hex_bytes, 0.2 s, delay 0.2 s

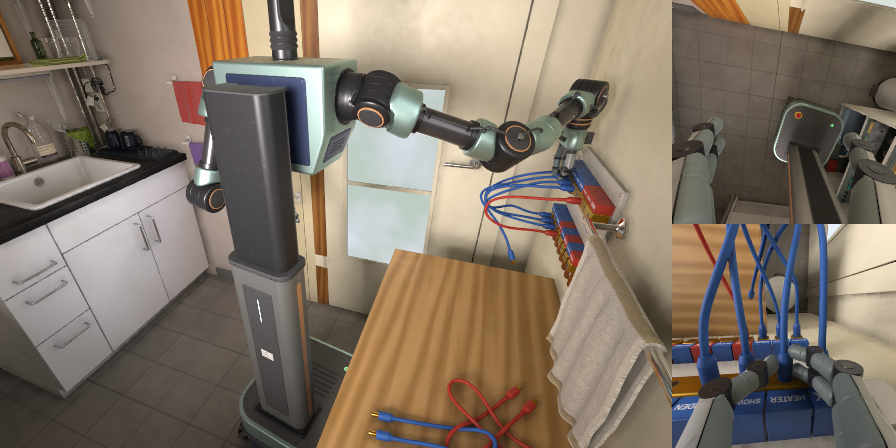R 669 400 950, 5 100 5, 33 -7 94, 9, tips 0 -13 143, 12 12 146, -12 14 146. L -244 685 1223, 0 100 0, 97 0 -25, 126, tips 0 75 145, 12 -74 147, -12 -74 147. Base. Camera 1523, -1 51 86, 100 2 0

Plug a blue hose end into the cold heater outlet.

7FC7FF800800800800BAB8007108418008D38338008C6832800800800800800800000800800800800800800800800800800800800
